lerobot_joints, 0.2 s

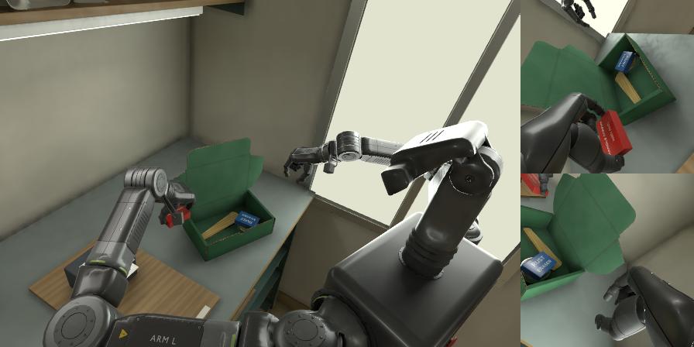R joints 92 66 -84 121 63 -56 33, 490 -221 1017, 20 -1 -98, 87 46 17, 14, tips 15 26 124, 15 67 126, 6 44 74, -10 40 66, -22 39 60. L joints 74 47 -63 93 90 -66 -45, 543 172 983, 29 5 -96, -17 99 0, 44, tips 14 -6 124, 14 -85 125, 7 -45 63, -10 -43 56, -22 -42 51. Torso joints 289. Base. Camera -60 447 1621, 59 -56 -58, -60 -79 14
{"right_j1.pos": 91.6, "right_j2.pos": 66.1, "right_j3.pos": -84.2, "right_j4.pos": 120.5, "right_j5.pos": 63.2, "right_j6.pos": -55.7, "right_j7.pos": 33.0, "right_grip.pos": 15, "right_thumb_x.pos": 15.1, "right_thumb_y.pos": 26.0, "right_thumb_z.pos": 124.3, "right_index_x.pos": 15.0, "right_index_y.pos": 66.9, "right_index_z.pos": 125.6, "right_middle_x.pos": 6.5, "right_middle_y.pos": 43.8, "right_middle_z.pos": 74.4, "right_ring_x.pos": -9.9, "right_ring_y.pos": 40.2, "right_ring_z.pos": 65.8, "right_little_x.pos": -21.6, "right_little_y.pos": 38.9, "right_little_z.pos": 59.7, "left_j1.pos": 74.4, "left_j2.pos": 46.9, "left_j3.pos": -62.7, "left_j4.pos": 93.4, "left_j5.pos": 90.0, "left_j6.pos": -65.8, "left_j7.pos": -45.0, "left_grip.pos": 46, "left_thumb_x.pos": 14.5, "left_thumb_y.pos": -6.2, "left_thumb_z.pos": 124.3, "left_index_x.pos": 14.4, "left_index_y.pos": -85.4, "left_index_z.pos": 125.2, "left_middle_x.pos": 6.5, "left_middle_y.pos": -45.2, "left_middle_z.pos": 63.0, "left_ring_x.pos": -10.0, "left_ring_y.pos": -43.1, "left_ring_z.pos": 55.7, "left_little_x.pos": -21.8, "left_little_y.pos": -41.6, "left_little_z.pos": 50.7, "t1.pos": 289.0, "forward.pos": 0.0, "left.pos": 0.0, "turn_left.pos": 0.0}

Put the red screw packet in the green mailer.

{"right_j1.pos": 91.5, "right_j2.pos": 66.1, "right_j3.pos": -84.2, "right_j4.pos": 120.5, "right_j5.pos": 63.2, "right_j6.pos": -55.7, "right_j7.pos": 33.0, "right_grip.pos": 15, "right_thumb_x.pos": 15.1, "right_thumb_y.pos": 26.0, "right_thumb_z.pos": 124.0, "right_index_x.pos": 14.8, "right_index_y.pos": 67.2, "right_index_z.pos": 125.6, "right_middle_x.pos": 6.4, "right_middle_y.pos": 43.8, "right_middle_z.pos": 74.6, "right_ring_x.pos": -10.1, "right_ring_y.pos": 40.3, "right_ring_z.pos": 65.3, "right_little_x.pos": -21.4, "right_little_y.pos": 38.9, "right_little_z.pos": 60.0, "left_j1.pos": 75.7, "left_j2.pos": 43.1, "left_j3.pos": -65.3, "left_j4.pos": 98.1, "left_j5.pos": 88.7, "left_j6.pos": -65.1, "left_j7.pos": -41.1, "left_grip.pos": 30, "left_thumb_x.pos": 16.0, "left_thumb_y.pos": -26.3, "left_thumb_z.pos": 122.4, "left_index_x.pos": 15.9, "left_index_y.pos": -66.7, "left_index_z.pos": 123.5, "left_middle_x.pos": 6.6, "left_middle_y.pos": -44.4, "left_middle_z.pos": 62.7, "left_ring_x.pos": -10.1, "left_ring_y.pos": -43.4, "left_ring_z.pos": 55.6, "left_little_x.pos": -21.3, "left_little_y.pos": -41.7, "left_little_z.pos": 51.0, "t1.pos": 289.2, "forward.pos": 0.0, "left.pos": -0.1, "turn_left.pos": 0.0}
